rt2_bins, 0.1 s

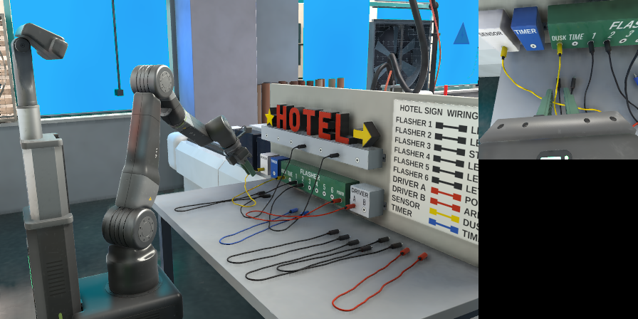R 589 244 960, 57 3 -82, 4 -100 0, 21. Base. Camera -210 -1261 1383, 44 87 -21, 89 -45 -2

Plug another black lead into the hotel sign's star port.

0 128 125 124 128 128 128 206 128 128 128
